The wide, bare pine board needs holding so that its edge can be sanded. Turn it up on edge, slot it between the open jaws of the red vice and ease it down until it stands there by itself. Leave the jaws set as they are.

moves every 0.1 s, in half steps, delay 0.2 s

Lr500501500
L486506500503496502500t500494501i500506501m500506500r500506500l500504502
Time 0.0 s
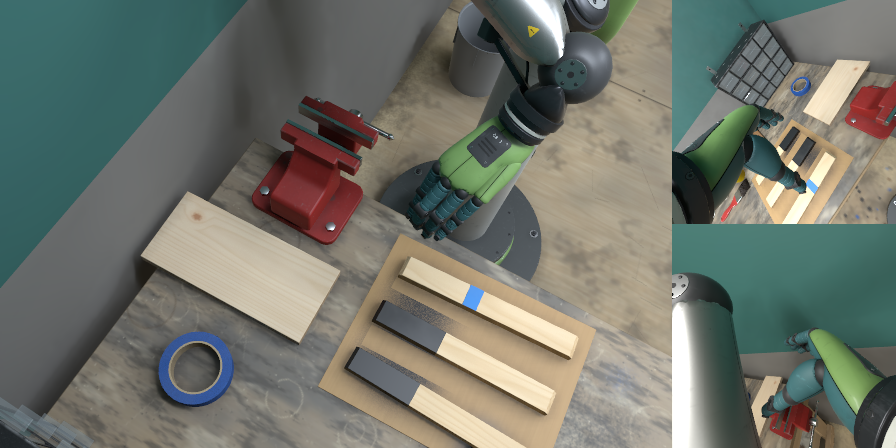C565 R527643431457538418411496545096t515488623i521606624m504606625r487607622l472604602e571593535 L542679344500600500582500557096t515512623i521394624m504394625r487393622l472396602e511609415

L464512499511492505500t500489501i500511501m500512500r500512500l500509504e505496511
L442520499518488510500t500489501i500512501m500512500r500512500e514484512
L425524499521484515500t500488500i500512500m500512500r500512500e506494509
L418528498526480516500t500488500i500511500m500512500r500512500l501505503e499502504
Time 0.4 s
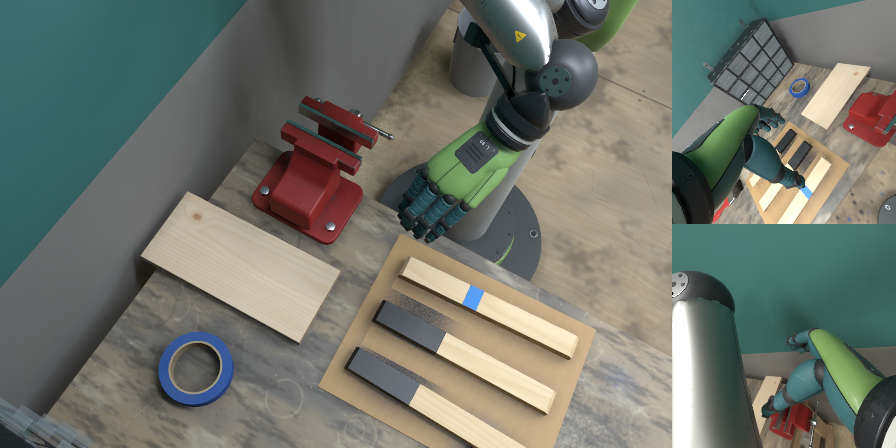C565 R527643431457538418411496545096t515488623i521606624m504606625r487607622l472604602e571593535 L534682344496600507579499561082t515502624i521405626m504404625r487404622l472403606e512608417

L415528499526480516500t500488500i500511500m500512500r500512500l501510503e501498498
L415528499526480516500t500494500i500502500m500502500r500506500e499500494
L417530500526480516500t501482499i500508500m500504500r500504500l500509501
L416530497526480516500t500497500i500503500m500503500
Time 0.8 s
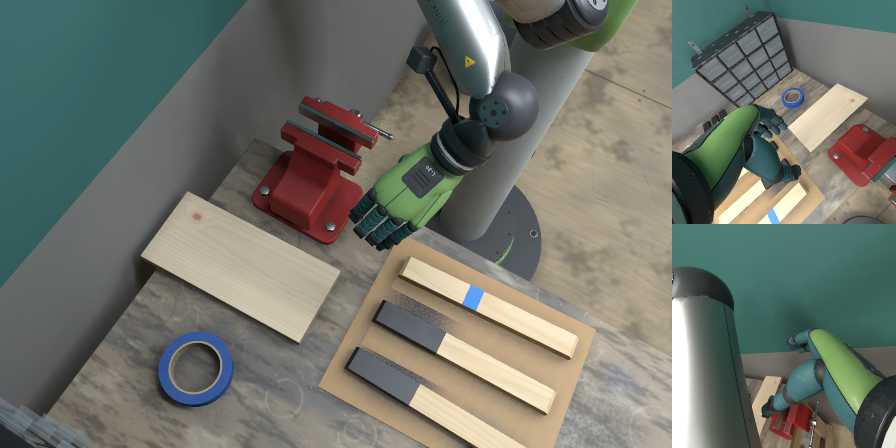C565 R527643431457538418411496545096t515488623i521606624m504606625r487607622l472604602e571593535 L515688344482595525569495572057t515489624i521417626m504417625r488417622l473413609e512608417

L418530498525478517500t500490499i500507499m500505499
L418530498526478518500t499506500i500499500m500502500
L418530498526480516500
L413534498526480516500
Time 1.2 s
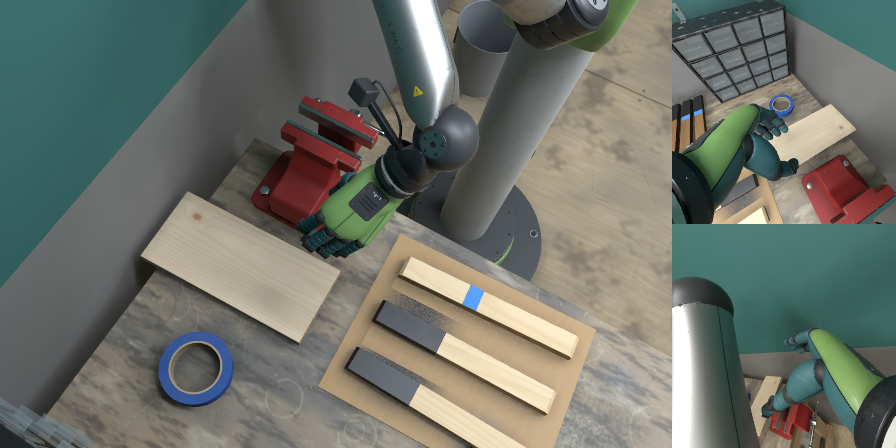C565 R527643431457538418411496545096t515488623i521606624m504606625r487607622l472604602e571593535 L496694344465585539559487580044t515481624i521422625m504420625r488419622l473417609e510610413

L411540498526480516500
L412548497524480514500
L414558493520482514500
L429566489513488509500
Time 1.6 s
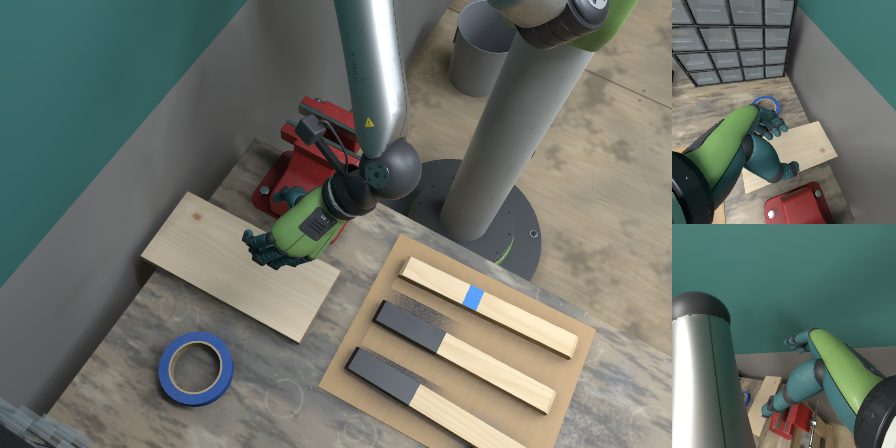C565 R527643431457538418411496545096t515488623i521606624m504606625r487607622l472604602e571593535 L476703344449571548549477584052t515487624i521420626m504420625r488419622l473417609e507615407

L445574484507494505500
L460570484
L473554486
L487530491
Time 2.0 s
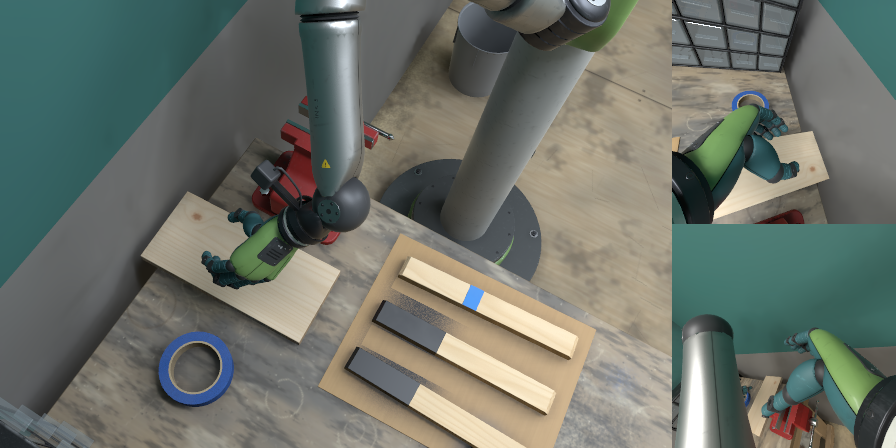C565 R527643431457539418411496545096t515488623i521606624m504606625r487607622l472604602e571593535 L462718341444566550546474585052t515487624i521420626m504420625r488419622l473417609e502625399

L495512497
hold
hold
L500504497
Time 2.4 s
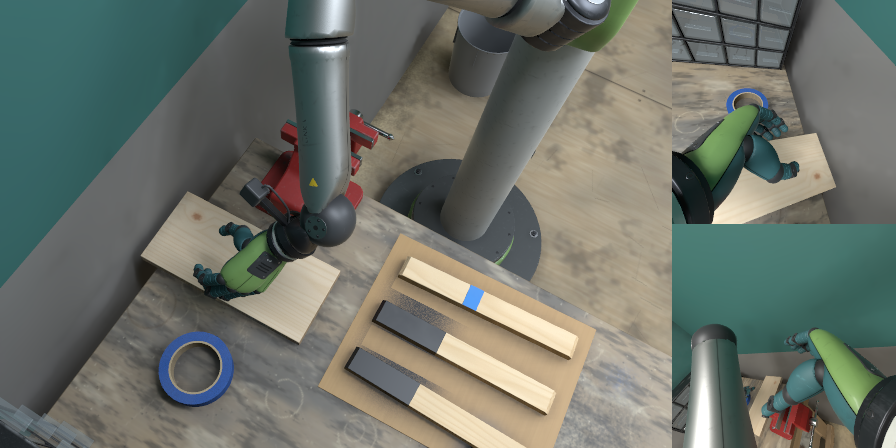C565 R527643431457538418411496545096t515488623i521606624m504606625r487607622l472604602e571593535 L460722340444566550545474585052t515487624i521420626m504420625r488419622l473417609e501628397

L494526491496500502500
L489550485491500506500
L483564478488500506500
L483570478487498508500
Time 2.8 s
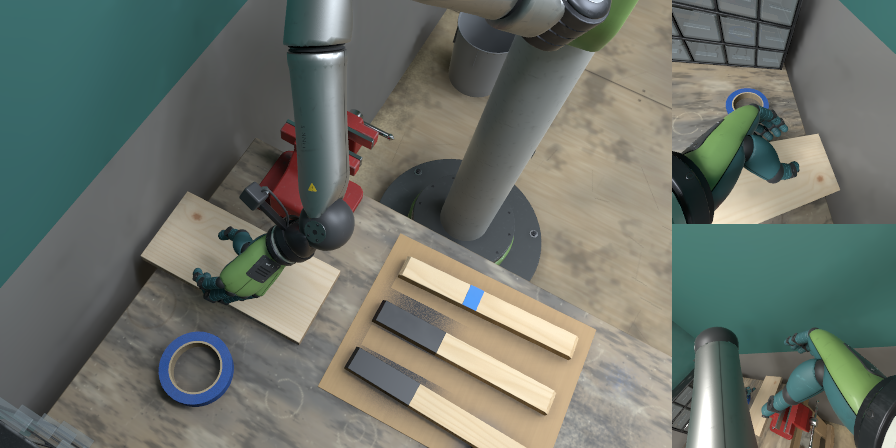C565 R527643431457538418411496545096t515488623i521606624m504606625r487607622l472604602e571593535 L459727338443566548546478586052t515487624i521420626m504420625r488419622l473417609e499633395

L489564488489498505500
L498550499
L506532512499500502500
L515518523499500502500
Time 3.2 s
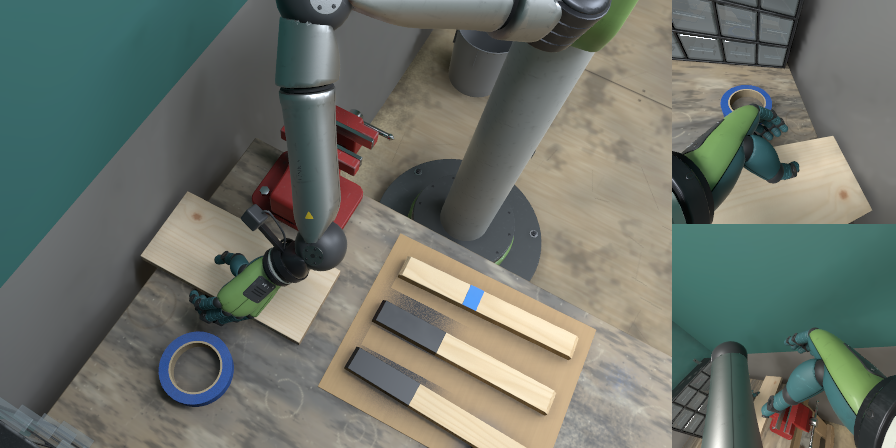C565 R527643431457538418411496545096t515488623i521606624m504606625r487607622l472604602e571593535 L456741335440568543546485587052t515487624i521420626m504420625r488419622l473417609e496646392

L523508531
L529502532
L529500532
L525500530r500502500
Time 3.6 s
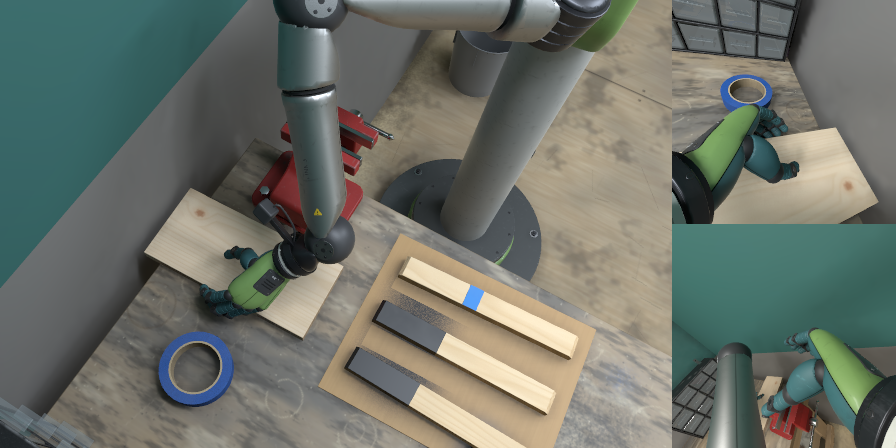C565 R527643431457538418411496545096t515488623i521606624m504606625r487607622l472604602e571593535 L461743341440568542546486588052t515487624i521420626m504419625r488418622l473417609e496646395

L515500528500504500500
L508502523501506498500m500503499
L507502515r500505500
Lm500506499r500508499l500505501
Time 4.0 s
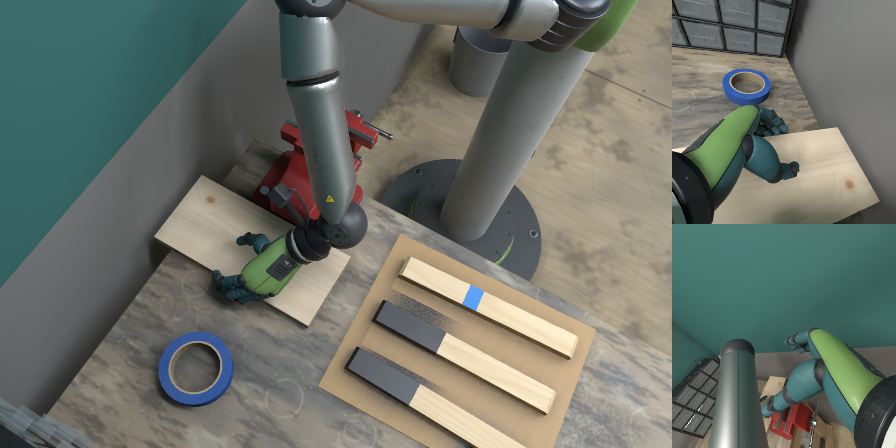C565 R527643431457539418411496545096t515488623i521606624m504606625r487607622l472604602e571593535 L464743345440568543548487587054t515487624i521420626m504416626r487414622l473414608e495645397

Lm500508499r500510499
Lm500509499r500511499l500507502
R501500506 L503500510m499510499r500512499l500508502
R502500528 L503494507m499511499r500513499l500509502e500496507
R503500551 L503484507m500511499r500514499
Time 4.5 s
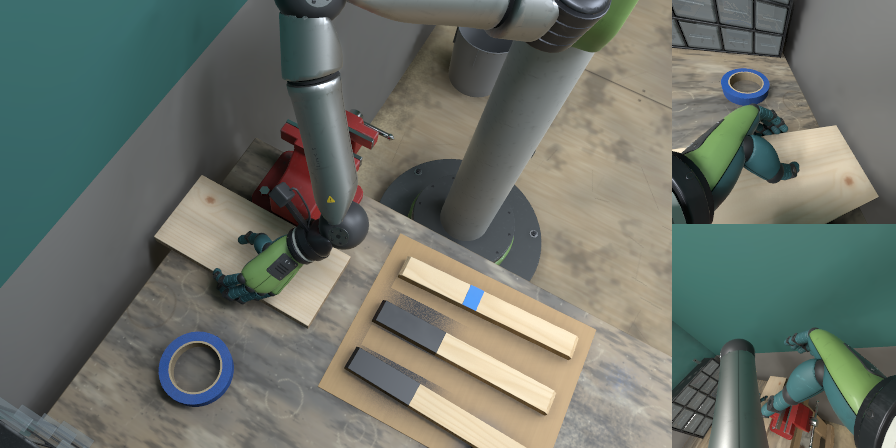C565 R527643431457539418411496545096t515488623i521606624m504606625r487607622l472604602e571593536 L464743346441568544549488586054t515487624i521420626m504415625r487414622l472413609e495646397

R504500564 L506468509m500511498l500508501
R504500564 L506456512m500511498r501513498
R504500567e532516569 L509450519m500510498r501513498
R503500566e538516568 L513444524r501513498l500507500
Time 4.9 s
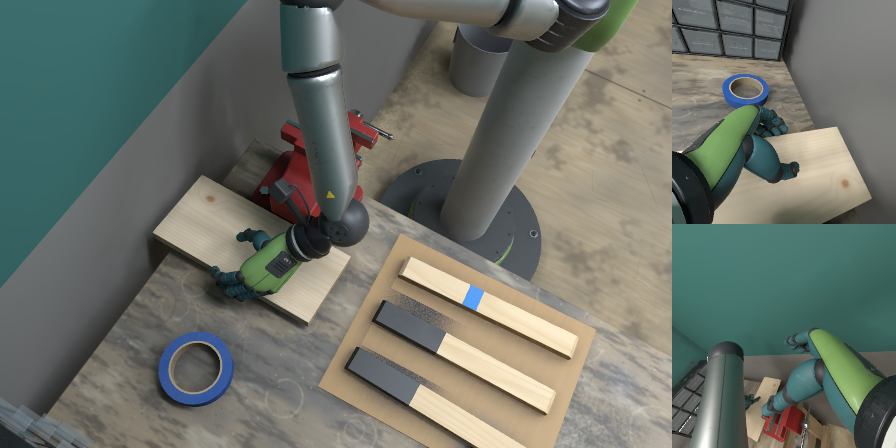C565 R527643443457538418411496545096t515488623i521606624m504606625r487607622l472604602e574596549 L464736345441568544549488586052t515487624i521420626m504420625r487417622l472416609e496641399

R502500556 L516444529504500498500r500513498
R502500546 L519448533m500506499r500513498l499507500
R502500526 L521454537m500504499
L523458541r500513499l498506501
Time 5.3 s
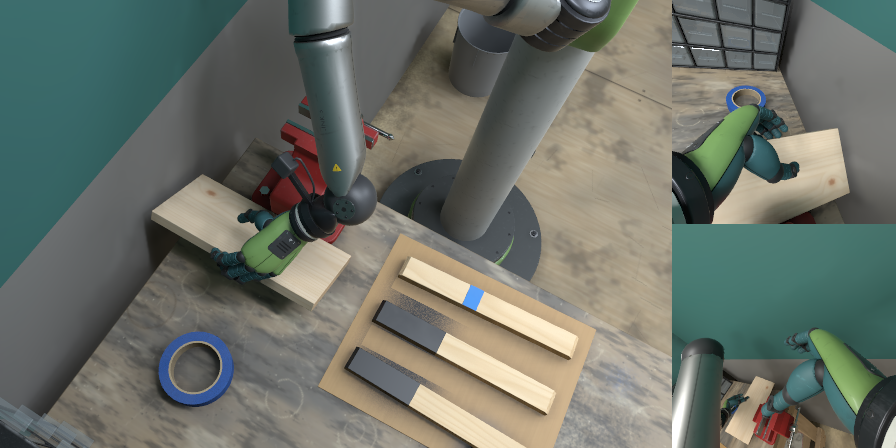C565 R527644456457539418411496545096t515488623i521606624m504606625r487607622l472604602e581600562 L466723349441568543550488586050t515487624i521420626m504424625r488418621l474418609e499630405

R500500500 L522468542m500499500r499513499l498506501
L522476542m500495501
L523482543m500494501l497505501
L523490541m500495501l497504501e513482531
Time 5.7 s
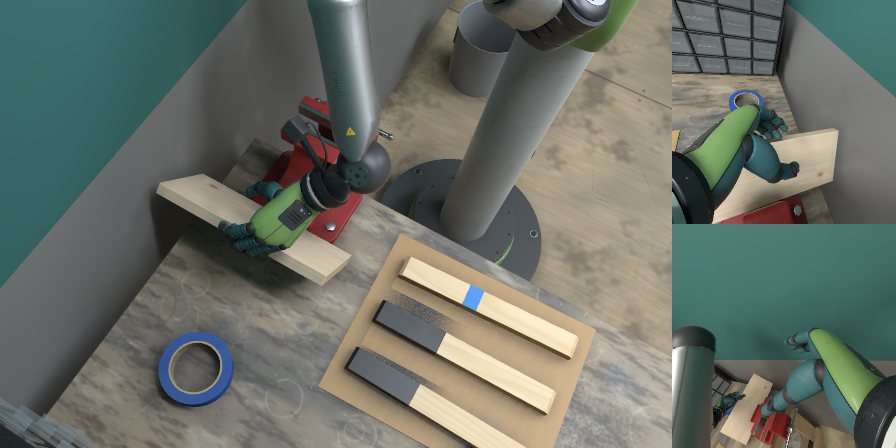C565 R527643457457539418411496545096t515488623i521606624m504606625r487607622l472604602e582600563 L470714356440568543549489586049t515487624i521420626m504425624r489419621l474419609e503621413

L523494541r498511499l497503501
L521498539l497501500
L521500539r497506500l496500500
L520504538r497503501l496499500
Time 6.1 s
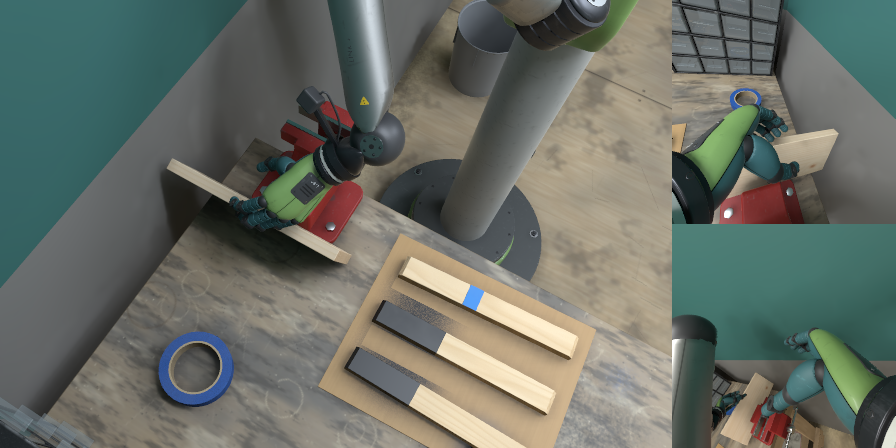C565 R527643457457539419411496545096t515488623i521606624m504606625r487607622l472604602e582600563 L475709364440568543549489586052t515487624i521420626m504420625r489426620l473422610e506617421

L519506535r497499501l496499500
L516502529r500495501l495498500
L510496517r499492501l495497500
L503488507r500493501l495497500
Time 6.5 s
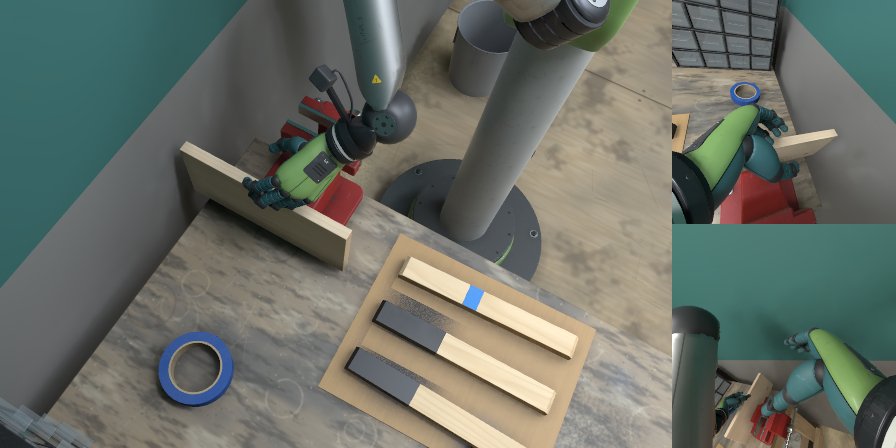C565 R527643457457538418411496545096t515488623i521606624m504606625r487607622l472604602e582600563 L479709371441568543549487586052t515487624i521420626m504420625r486428621l473421609e509615427

R500500500 L500476497499502502500r501494500l497497500
L499470492493504503500l500498500
L498482486485508507500l503499500
L498494479478512511500
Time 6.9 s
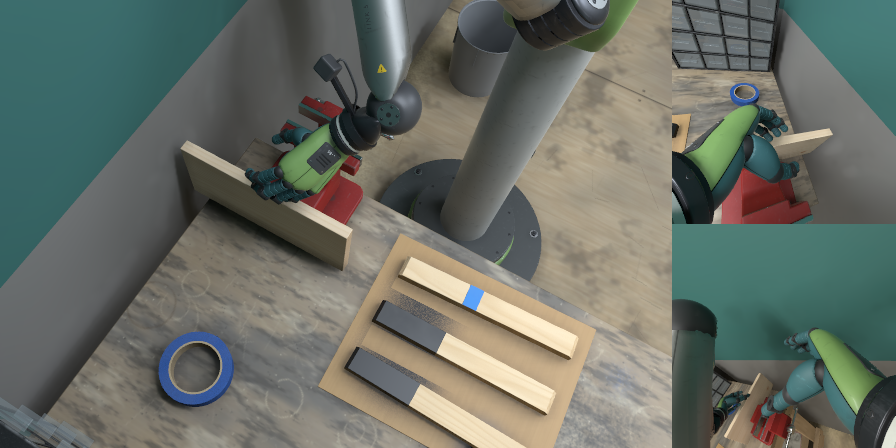C565 R527643457457538418411496545096t515488623i521606624m504606625r487607622l472604602e582600563 L479704371441568543550489586052t515487624i521420626m504420625r487420622l469417610e511612428

L497502473474514513500
L498502474470518515500
L499502484466530520500e476524444
L499500494458546524500e481510409
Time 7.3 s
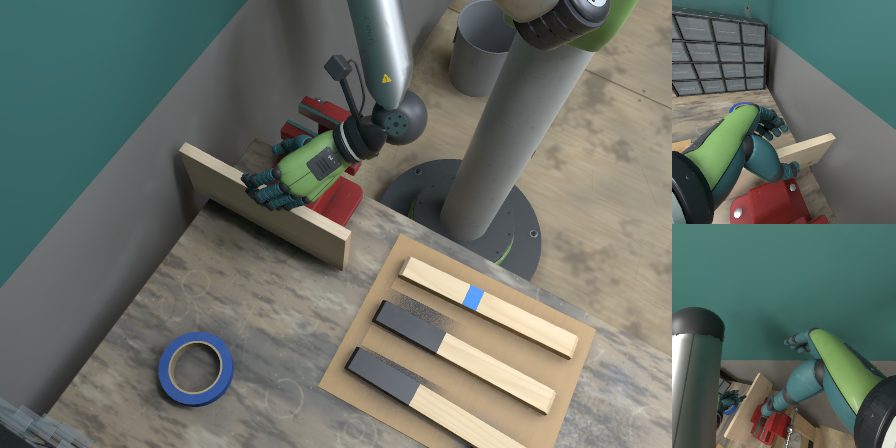C565 R527643457457538418411496545096t515488623i521606624m504606625r487607622l472604602e582600563 L479704367439571537558507581052t515487624i521420626m504420625r487419622l472417609e507617427

L500500497448560532500e480522396
L500500500440570536500e488522382
L500500500436576538500e507508373
L500498500437578541500e521496383
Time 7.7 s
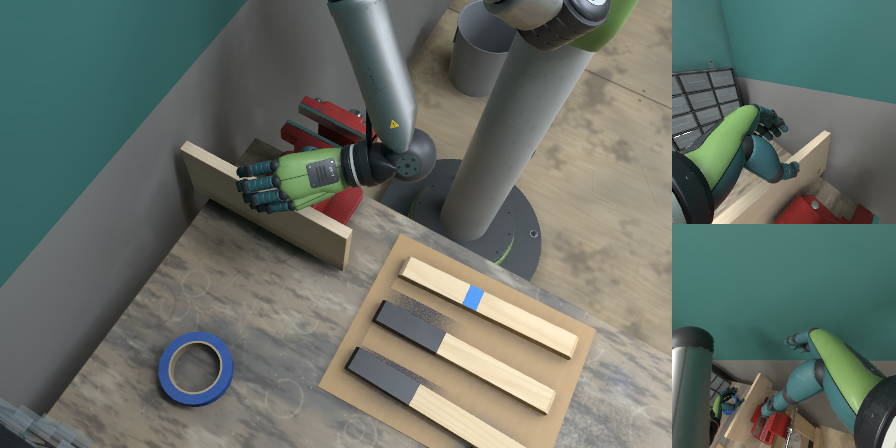C565 R527643457457538418411496545096t515488623i521606624m504606625r487607622l472604602e582600563 L478704365439572534579550536052t515487624i521420626m504420625r487419622l472417610e502623404

L500498500437578541500e528490398
L500500500435578540500e537482413
L500500500436576538500e542472430
L499498502435578540500e550464440
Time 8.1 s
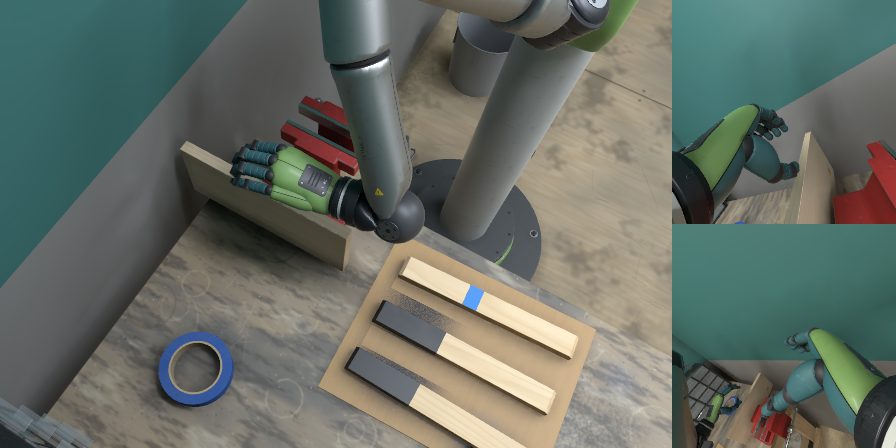C565 R527643457457538418411496545096t515488623i521606624m504606625r487607622l472604602e582600563 L479704365438571534560570462052t515487624i521420626m504420625r487419622l472417610e508621382

L499498502435578537500e553460449
L500498500435576537500e534468480
L501500498435574537500e502482521
L500500500436572536500e485486548
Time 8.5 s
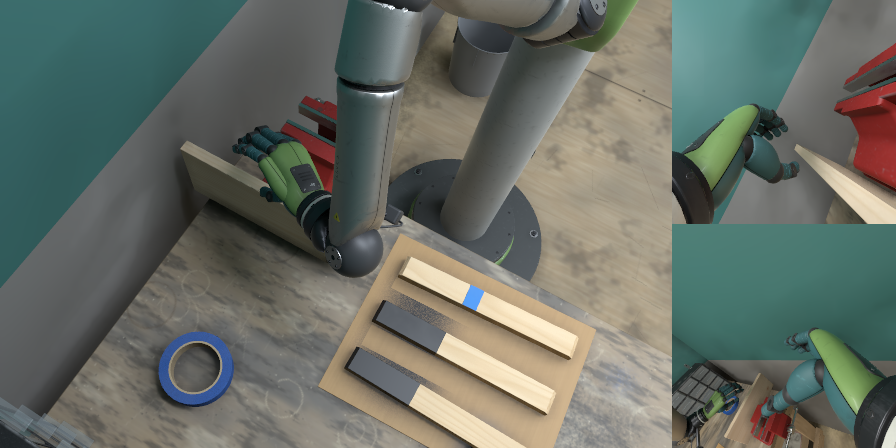C565 R527643457457538418411496545096t515488623i521606624m504606625r487607622l472604602e582600563 L479704365438570535503546411052t515487624i521420626m504420625r487419622l472417610e518614373

L499500502445564532500
L500500500458550524500
L500500500468538517500
L498500499476526513500
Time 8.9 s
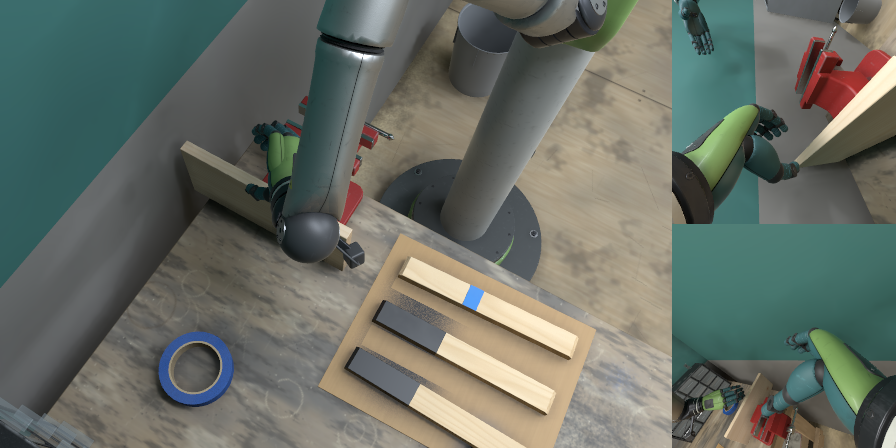C565 R527643457457539419411496545096t515488623i521606624m504606625r487607622l472604602e582600563 L479704365438570535453503412052t515487624i521420626m504420625r487419622l472417610e515611382

L498500499487514508500
hold
hold
L500526500500500500500i500501500l501501500
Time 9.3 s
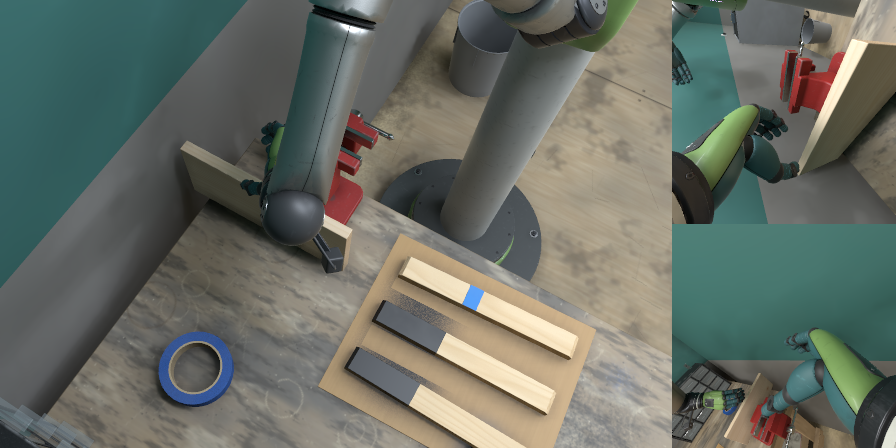C565 R527643457457539419411496545096t515488623i521606624m504606625r487607622l472604602e582600563 L479704365438571535442490419052t515487624i521420626m504420625r487419622l472417610e515610386

L501552498t500497500i500503500m500502500r500502500l501502500
L501556496t501494500l500503500
L501550498t500498500m500502500l500501500
L502546501t500497500i500503500r500504500l500504500
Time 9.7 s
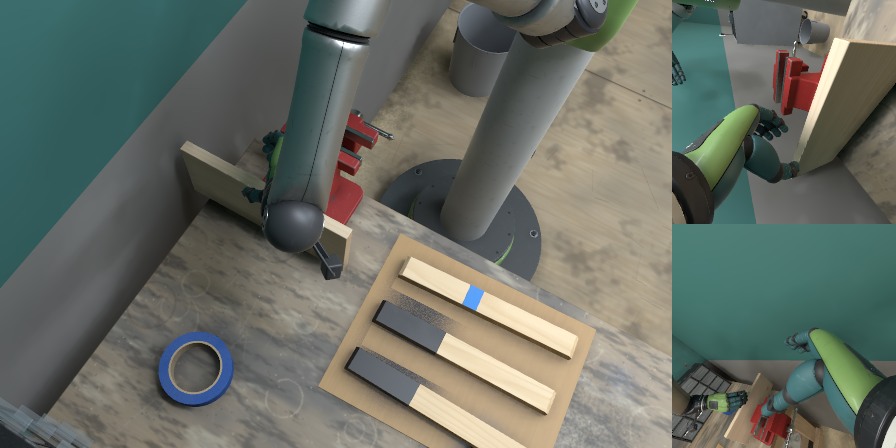C565 R527643457457539419411496545096t515488623i521606624m504606625r487607622l472604602e582600563 L479712365438570535442490419048t515485624i521422626m504421625r487421622l473419609e512615383

L500544500t501490499i500507499m500504500r500505500l500505500
L501542498t500496500i500504500m500505500l500503500
L500538500t500493499i500505499m500503499l500503500
L500522500t499502500i500499500m500502500r500501500l500501500
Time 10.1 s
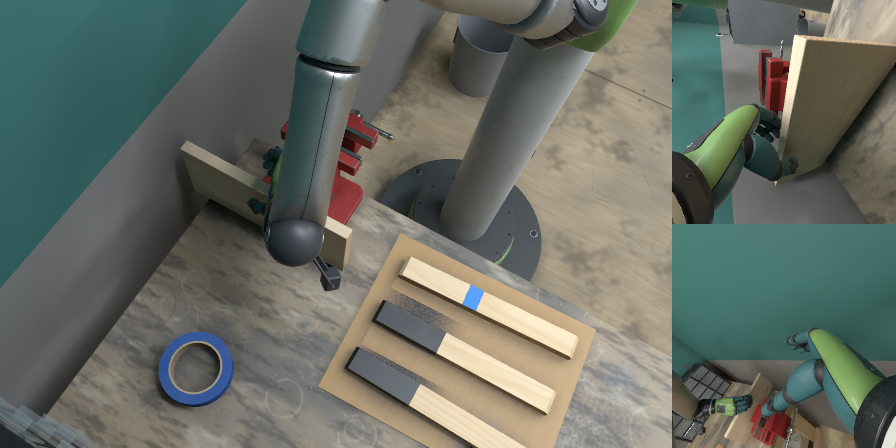C565 R527643457457539419411496545096t515488623i521606624m504606625r487607622l472604602e582600563 L479722365438570535442490419036t516477624i521427625m504425625r487425622l473423609e509621380

L500508500
Lt500503501i500499501
Lt500500501i500502500m500502500r500503500l500501500
Lt500497500i500505500m500505500r500505500l500504500
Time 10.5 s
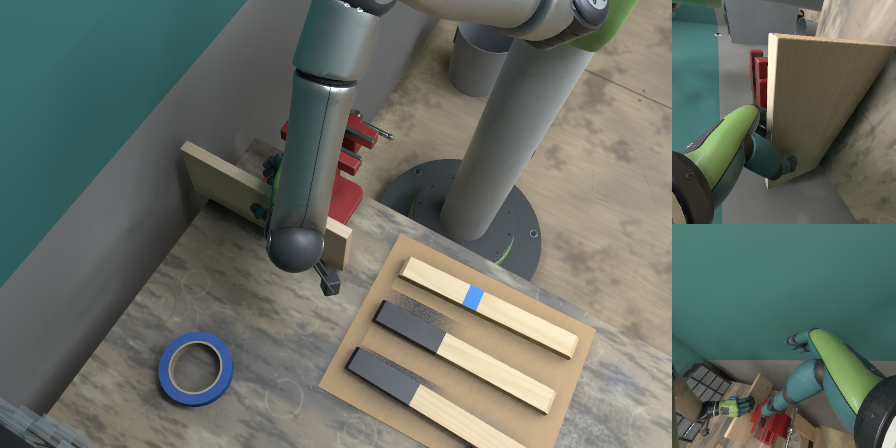C565 R527643457457538418411496545096t515488623i521606624m504606625r487607622l472604602e582600563 L479725365438570535442490419037t515479624i521427625m504427625r487426622l473424609e509623379

Lt500495500i500506500r500505500
Lt500495500m500505500r500505500l500504500
Lt500496500i500505500m500505500r500505500l500504500
Lt500496500i500505500m500505500r500505500l500505500
Lt500496500i500505500m500505500r500505500l500505500
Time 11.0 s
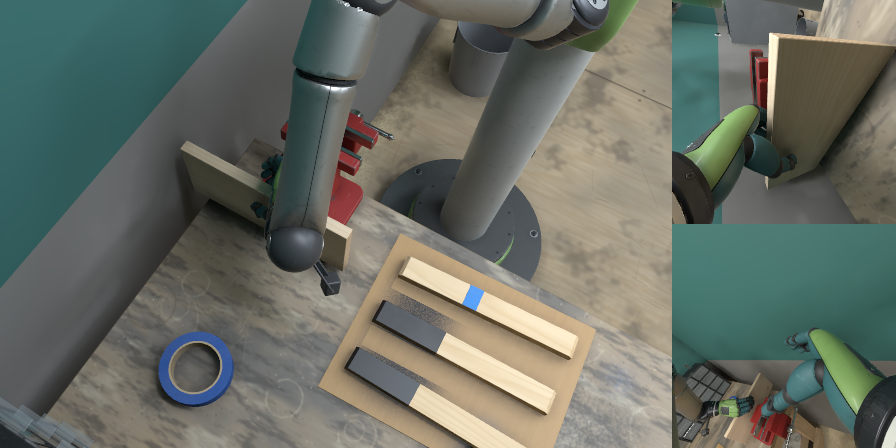C565 R527643457457539418411496545096t515488623i521606624m504606625r487607622l472604602e582600563 L479725365438571535442490419027t515475624i521433626m504432625r487432622l473428609e509623379

Lt500496500i500505500m500505500r500505500l500505500
Lt500496500i500506500m500505500r500505500l500505500
Lt500501500i500501500m500505500r500505500l500506500
Lm500505500r500505500l500506500
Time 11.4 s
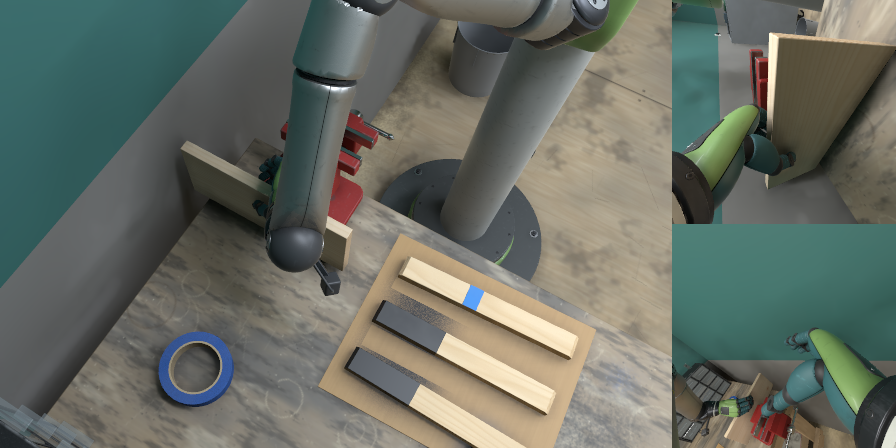C565 R527643457457539418411496545096t515488623i521606624m504606625r487607622l472604602e582600563 L479725365438571535442490419017t515471625i521438626m504439625r487439622l473435610e509623379

Lt500494498i500505498m500501499r500506500l500507500
Lt501481495i500511497m500502498
Lt502471490i499515495m500504497
L501496498t503469488i499516494m500506497r501505498
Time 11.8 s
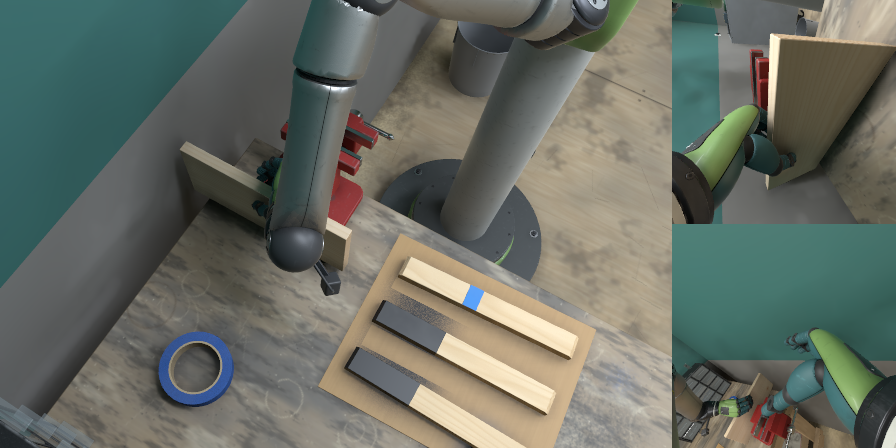C565 R527643457457538418411496545096t515488623i521606624m504606625r487607622l472604602e582600563 L479725365438571535442490419015t515472624i521440625m504442625r487444622l473442610e509623379

L498472496i499517493m500507497r501507497l500501500
L496440495t502472489
L502414497i499519493
L508396496t500472489r501505498
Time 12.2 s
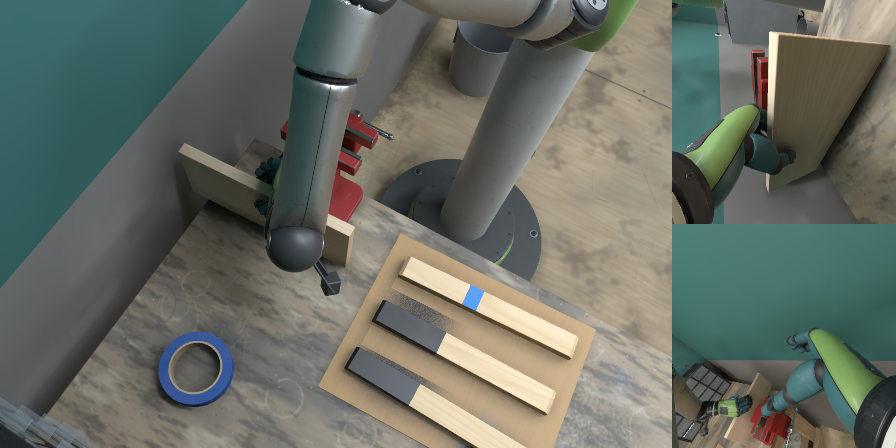C565 R527643457457539419411496545096t515488623i521606624m504606625r487607622l472604602e582600563 L478721364438571535442490419013t517469624i522439626m504442625r487445622l473444610e510619381

L513390502
L519392511
L534412531
L552432554500502500500
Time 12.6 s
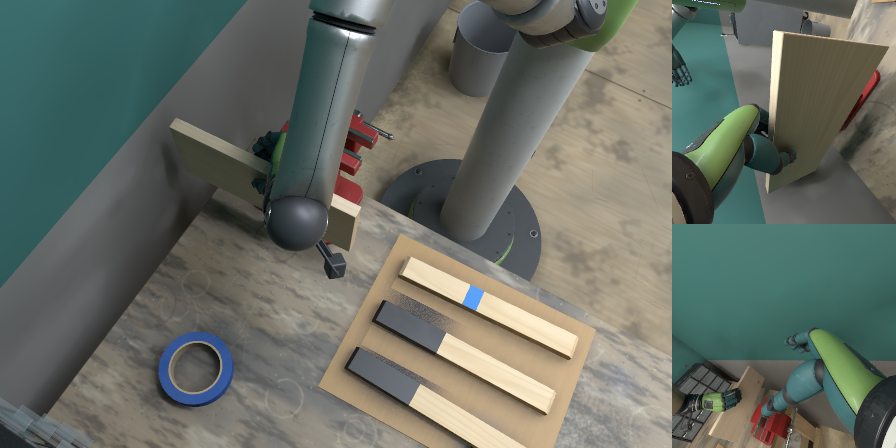C565 R527643457457539418411496545096t515488623i521606624m504606625r487607622l472604602e582600563 L481699364438571535443490419013t517469624i522440626m503442625r488445622l473445610e517605389

L563458574e544446566
L566484580e540458565
L566500580e532470562
L561506577e529476557
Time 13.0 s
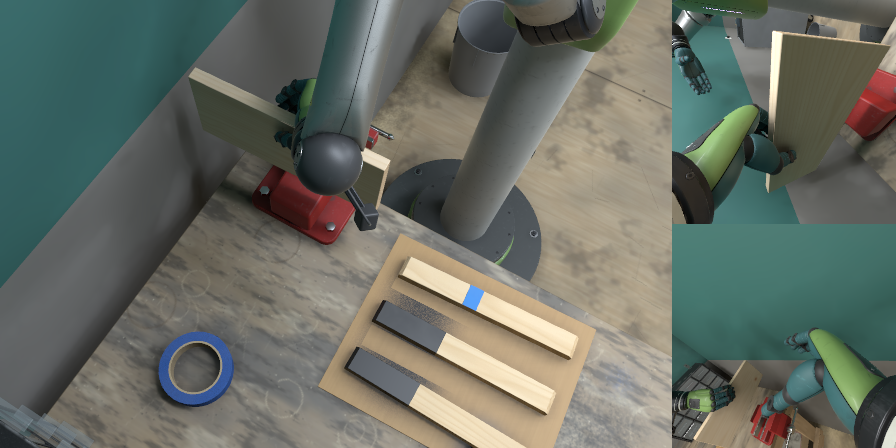C565 R527643457457538418411496545096t515488623i521606624m504606625r487607622l472604602e582600563 L492686377438570535442490419013t517469624i522440626m503442625r488445622l473445610e526594403

L545512561t499472489m501505498e520486541
L531516546e509494529
L515510523e501500513
Le499500502
